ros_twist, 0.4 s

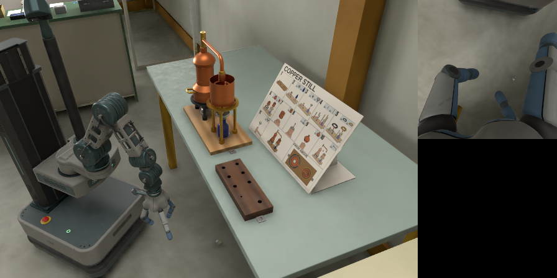R 501 0 387, 0 0 -100, 59 81 1, 56, tips 0 -37 157, 124 0 138, 0 38 158, -124 0 138. Base. Camera 1183 -740 1534, -39 70 -60, 88 46 -4

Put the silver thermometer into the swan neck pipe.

twist: {linear: {x: 0.000, y: 0.000, z: -0.101}, angular: {x: 0.00, y: 0.00, z: 0.00}}
gripper: {position: 0.056}
thumb: {thumb_x: 0.000, thumb_y: 0.000, thumb_z: 0.000}
index: {index_x: 0.000, index_y: 0.000, index_z: 0.000}
middle: {middle_x: 0.000, middle_y: 0.000, middle_z: 0.000}
ring: {ring_x: 0.000, ring_y: 0.000, ring_z: 0.000}
cmd_vel: {linear: {x: 0.000, y: 0.000}, angular: {z: 0.000}}
